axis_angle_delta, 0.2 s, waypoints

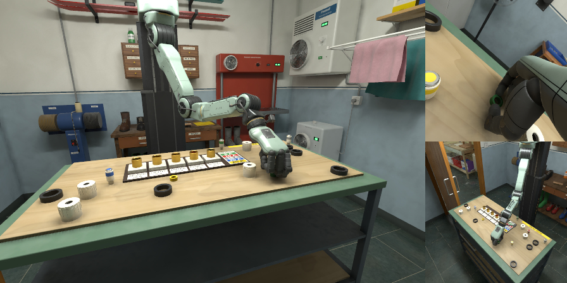R 732 259 10, 5 0 -100, 100 8 5, 10, tips 22 35 128, 24 74 130, 8 52 88, -13 48 78. Base. Camera 1236 -121 300, -91 31 -27, 32 95 -2

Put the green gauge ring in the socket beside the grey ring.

position: 0.0 -0.1 0.5; gripper: 0.0; thumb: 0.1 0.4 -0.2; index: 0.1 -0.5 -0.2; middle: 0.0 0.0 -0.4; ring: 0.0 0.0 -0.3
base: 0.0 0.0 0.0
